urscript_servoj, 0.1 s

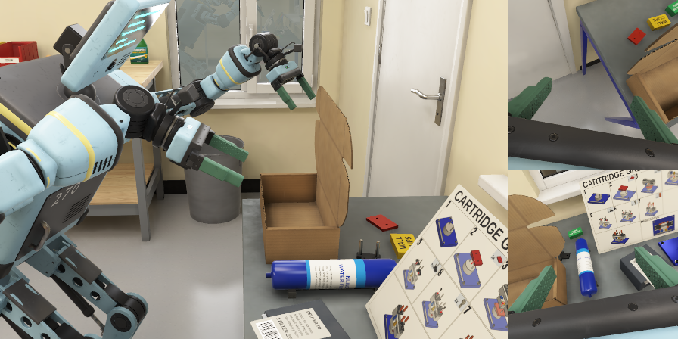R joints 142 50 -82 122 -124 69 64, 594 -160 301, 85 23 -46, 26 -96 0, 110. L joints 91 76 -18 94 -96 89 -7, 549 529 261, 63 -13 -76, -28 -96 -7, 110. Torso joints 280. Base. Camera 881 -930 616, -29 88 -36, 95 31 0
servoj([2.4739, 0.8786, -1.4382, 2.1288, -2.1644, 1.2090, 1.1190]) # right
rq_move(0) # right
servoj([1.5918, 1.3249, -0.3182, 1.6456, -1.6776, 1.5517, -0.1164]) # left
rq_move(0) # left
set_torso([0.280])
set_base([0.000, 0.000, 0.0000])

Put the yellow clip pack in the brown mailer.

servoj([2.4741, 0.8763, -1.4385, 2.1274, -2.1646, 1.2102, 1.1193]) # right
servoj([1.5891, 1.3258, -0.3175, 1.6435, -1.6763, 1.5489, -0.1187]) # left
set_base([0.001, 0.033, -0.0280])
